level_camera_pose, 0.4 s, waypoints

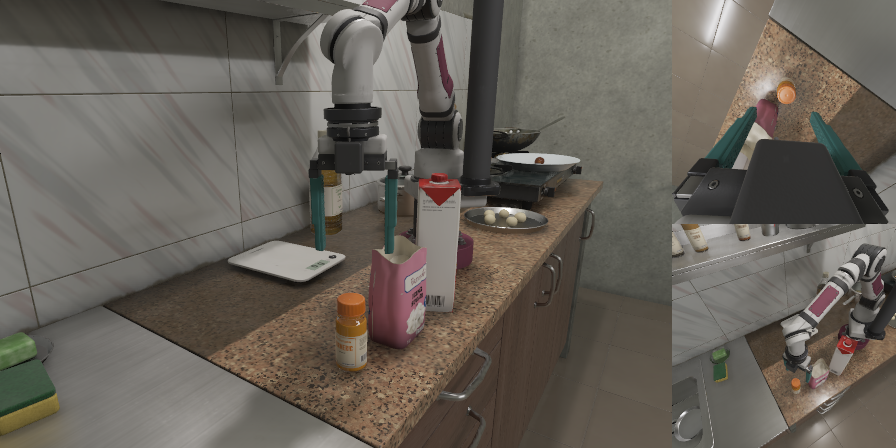R 21 188 556, 1 100 1, -98 1 19, 80. Camera 1168, 0 28 96, 100 2 0
R505547389501600501402501519080

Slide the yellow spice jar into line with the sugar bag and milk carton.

R504572387500600500402500519080
